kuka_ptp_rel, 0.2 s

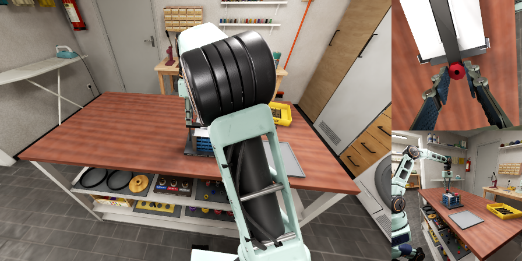R joints -45 29 -32 73 15 82 -76, 520 226 156, 0 0 -100, -100 -2 0, 29. Torso joints 236. Base. Head 6 40. Camera 4 144 522, 76 8 -64, 11 -99 0

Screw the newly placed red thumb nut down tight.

PTP_REL {A1 -2.34, A2 0.75, A3 -3.88, A4 0.03, A5 1.99, A6 0.42, A7 24.19}
GRIP(19.9)
